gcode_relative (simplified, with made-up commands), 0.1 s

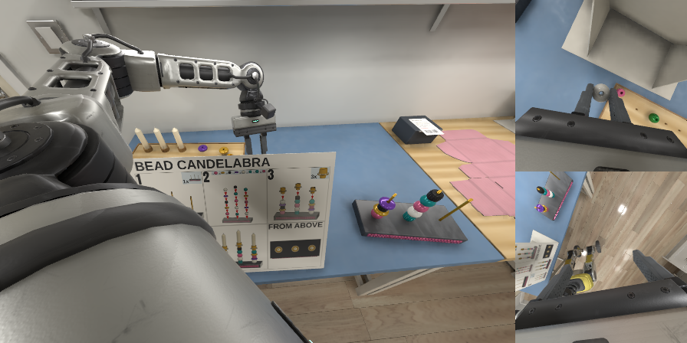R 346 -312 523, 0 0 -100, 0 -100 0, 110. L 377 326 150, -22 -36 -91, -86 50 1, 29. Base. Head 44 48. Camera 97 55 518, 48 47 -74, 70 -72 0

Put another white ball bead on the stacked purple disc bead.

T2 G91 G1 X14.6 Y-18.9 Z3.1 A-0.2 B0.0 C1.7 S20.3
